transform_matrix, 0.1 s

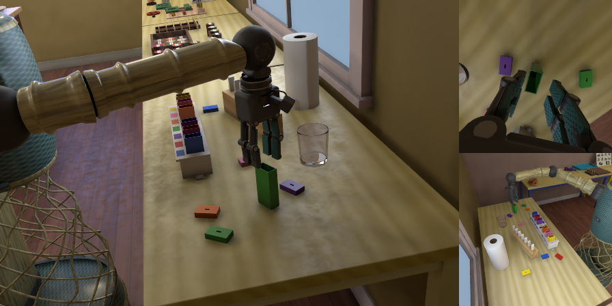R 836 -463 134, 0 0 -100, -82 -58 0, 43. Camera 802 -1383 604, -3 89 -45, 99 -2 -11
matrix: 0.575 -0.818 -0.004 0.836 -0.818 -0.575 -0.001 -0.463 -0.002 0.004 -1.000 0.134; gripper: 0.043

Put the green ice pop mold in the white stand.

matrix: 0.579 -0.815 -0.005 0.838 -0.815 -0.579 0.000 -0.462 -0.002 0.004 -1.000 0.132
